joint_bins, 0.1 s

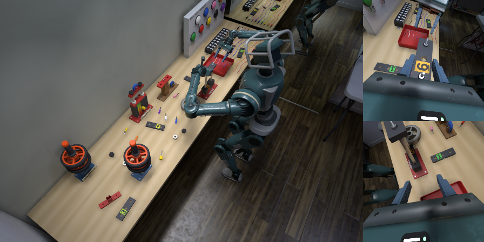R joints 77 77 -77 107 -59 64 -56, 439 -258 201, 14 66 -74, 98 -21 0, 66. L joints 80 35 -79 106 109 -44 151, 430 -60 247, -1 -85 -53, -100 1 0, 44. Torso joints 368. Base. Camera -155 1219 1521, 32 -49 -81, -85 -53 -1

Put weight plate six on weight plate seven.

128 128 128 128 128 128 128 153 121 128 126 127 124 132 123 79 128 128 128 128
